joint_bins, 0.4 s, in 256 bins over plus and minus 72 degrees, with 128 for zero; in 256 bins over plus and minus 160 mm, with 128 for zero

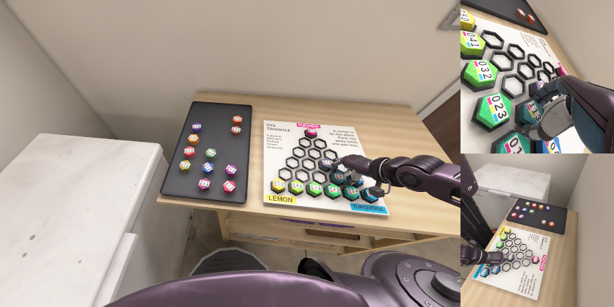R joints 54 100 -86 117 77 -22 4, 354 -383 884, 0 0 -100, 95 32 0, 37, tips 12 13 105, 20 64 106, 5 61 104, -9 36 47, -18 35 43. Torso joints 675. Base. Camera 121 -9 1386, 57 -4 -82, -8 -100 0

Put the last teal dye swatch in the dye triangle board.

128 129 129 129 129 127 128 135 128 128 128 128 128 128 128 130 128 128 128 128 128 128 128 128 128 128 128
